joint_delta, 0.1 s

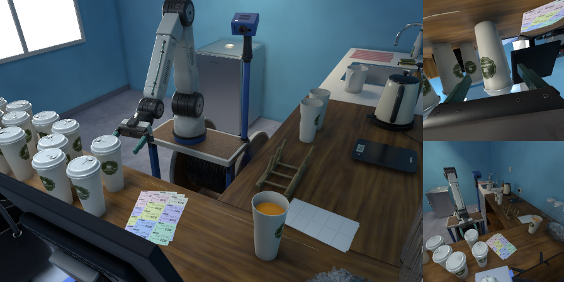R joints -9 -1 143 -1 -37 1, 771 62 120, 95 17 -26, -17 98 0, 102. Camera 1416 825 689, -74 -45 -50, -51 86 -2

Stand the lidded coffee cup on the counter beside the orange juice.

R499505495501500499500
